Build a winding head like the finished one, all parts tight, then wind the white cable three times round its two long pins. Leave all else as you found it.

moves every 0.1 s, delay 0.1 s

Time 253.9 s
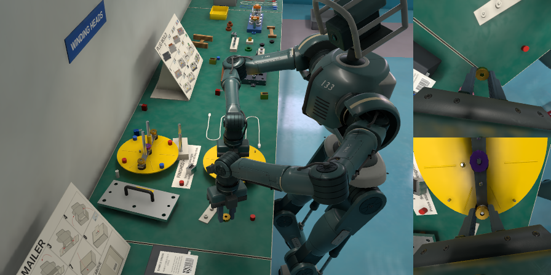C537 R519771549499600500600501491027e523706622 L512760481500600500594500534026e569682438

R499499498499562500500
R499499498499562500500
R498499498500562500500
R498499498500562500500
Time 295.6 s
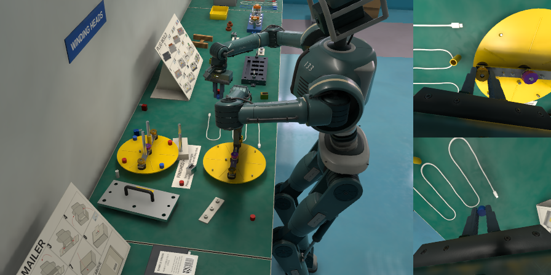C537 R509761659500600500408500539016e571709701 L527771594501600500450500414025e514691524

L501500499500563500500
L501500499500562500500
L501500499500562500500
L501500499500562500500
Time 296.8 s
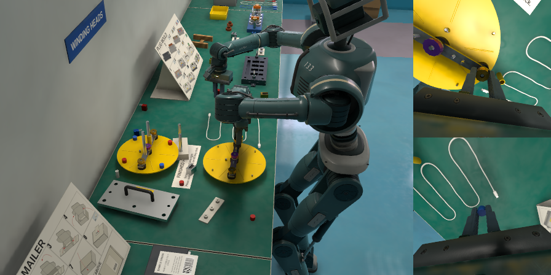C537 R509761659500600500408500539016e571709701 L527771594500600500504500600025e514687526

L500499499500562500500
L500499500500562500500
L500499500500562500500
L500499500500558500500
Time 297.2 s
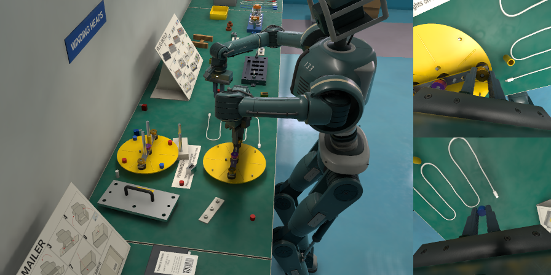C537 R509761659500600500408500539016e571709701 L527771594501600500579499561025e514686526

L500499500500538500500e500493501
hold
hold
hold
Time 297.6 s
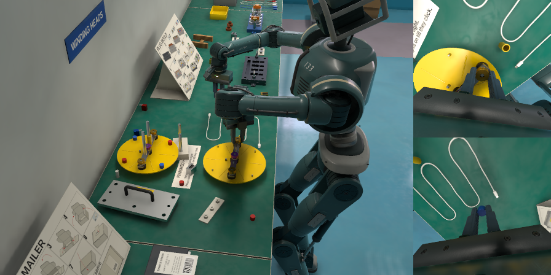C537 R509761659500600500408500539016e571709701 L527771594501600500594499533026e514684527

hold
L500499500500502500500
L500498501
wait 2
L500498501500502500510
L500498501500502500509
hold
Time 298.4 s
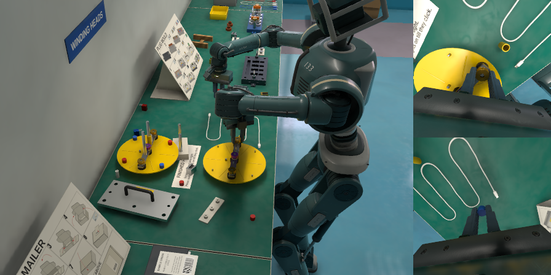C537 R509761659500600500408500539016e571709701 L527770594501600500595499532035e514684527

hold
L498493498500499500496
L495478495500497500500
L485474487500492500500
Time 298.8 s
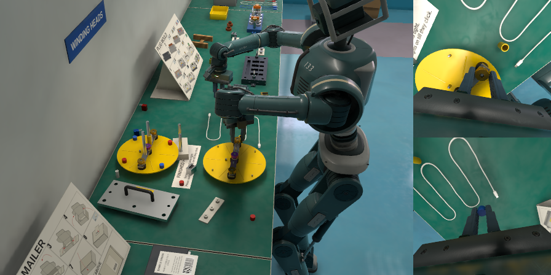C537 R509761659500600500408500539016e571709701 L527768594501600500595499532032e514682525

L471484475500484500500
L462497467500479500500
L457500464500477500500
L458500465500478500500
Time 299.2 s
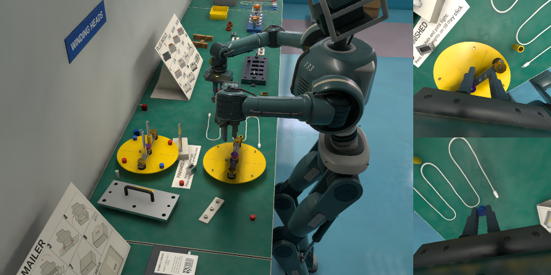C537 R509761659500600500408500539016e571709701 L517763585500600500587499550031e515679515

L458500464499477500500
L459501465499478500500
L458501465500477501500
L458500465500478501500
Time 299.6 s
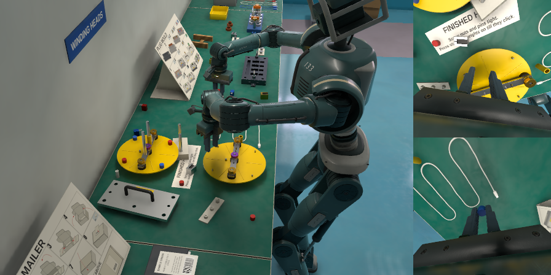C537 R509761659500600500408500539016e571709701 L499763571501600500566499575031e517680503

L459501465500478500500
L459505465499478500500
L462513467499479500500e501507497
L471521475500484501500
